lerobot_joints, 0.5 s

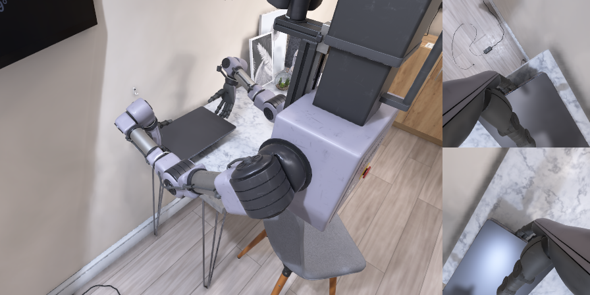R joints 49 17 57 38 -108 92, 627 -319 112, 6 88 -47, -3 -47 -88, 96, tips 15 -12 123, 26 108 124, 5 112 124, -16 109 121, -40 102 103. L joints 46 -7 54 -160 95 -78, 631 -24 109, 6 -88 -47, 3 -47 88, 96, tips 15 12 123, 26 -105 124, 5 -111 125, -16 -108 122, -40 -102 103. Torso joints 539. Base. Camera -126 581 871, 46 -61 -65, -75 -65 8
{"right_j1.pos": 49.0, "right_j2.pos": 17.3, "right_j3.pos": 56.7, "right_j4.pos": 37.7, "right_j5.pos": -107.5, "right_j6.pos": 91.8, "right_grip.pos": 100, "right_thumb_x.pos": 15.0, "right_thumb_y.pos": -12.2, "right_thumb_z.pos": 123.0, "right_index_x.pos": 26.2, "right_index_y.pos": 107.8, "right_index_z.pos": 123.5, "right_middle_x.pos": 5.0, "right_middle_y.pos": 111.8, "right_middle_z.pos": 124.2, "right_ring_x.pos": -16.3, "right_ring_y.pos": 108.6, "right_ring_z.pos": 121.2, "right_little_x.pos": -39.7, "right_little_y.pos": 102.0, "right_little_z.pos": 103.2, "left_j1.pos": 46.3, "left_j2.pos": -7.4, "left_j3.pos": 53.7, "left_j4.pos": -160.5, "left_j5.pos": 95.4, "left_j6.pos": -78.2, "left_grip.pos": 100, "left_thumb_x.pos": 15.0, "left_thumb_y.pos": 12.2, "left_thumb_z.pos": 123.0, "left_index_x.pos": 25.9, "left_index_y.pos": -105.5, "left_index_z.pos": 124.3, "left_middle_x.pos": 5.0, "left_middle_y.pos": -111.0, "left_middle_z.pos": 124.9, "left_ring_x.pos": -16.3, "left_ring_y.pos": -108.0, "left_ring_z.pos": 121.5, "left_little_x.pos": -39.7, "left_little_y.pos": -102.0, "left_little_z.pos": 103.2, "t1.pos": 538.7, "forward.pos": 0.0, "left.pos": 0.0, "turn_left.pos": 0.0}

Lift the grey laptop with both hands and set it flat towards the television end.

{"right_j1.pos": 47.8, "right_j2.pos": 19.5, "right_j3.pos": 61.2, "right_j4.pos": 44.6, "right_j5.pos": -110.5, "right_j6.pos": 94.5, "right_grip.pos": 92, "right_thumb_x.pos": 15.0, "right_thumb_y.pos": -12.0, "right_thumb_z.pos": 123.1, "right_index_x.pos": 24.0, "right_index_y.pos": 90.6, "right_index_z.pos": 128.0, "right_middle_x.pos": 5.0, "right_middle_y.pos": 82.1, "right_middle_z.pos": 126.5, "right_ring_x.pos": -14.4, "right_ring_y.pos": 92.8, "right_ring_z.pos": 124.0, "right_little_x.pos": -39.7, "right_little_y.pos": 102.0, "right_little_z.pos": 103.2, "left_j1.pos": 45.0, "left_j2.pos": -10.3, "left_j3.pos": 57.9, "left_j4.pos": -158.6, "left_j5.pos": 96.9, "left_j6.pos": -75.5, "left_grip.pos": 93, "left_thumb_x.pos": 15.0, "left_thumb_y.pos": 11.9, "left_thumb_z.pos": 123.1, "left_index_x.pos": 24.2, "left_index_y.pos": -92.2, "left_index_z.pos": 128.2, "left_middle_x.pos": 5.0, "left_middle_y.pos": -82.5, "left_middle_z.pos": 126.5, "left_ring_x.pos": -14.8, "left_ring_y.pos": -92.1, "left_ring_z.pos": 124.6, "left_little_x.pos": -39.7, "left_little_y.pos": -102.0, "left_little_z.pos": 103.2, "t1.pos": 539.3, "forward.pos": 0.0, "left.pos": 0.0, "turn_left.pos": 0.0}
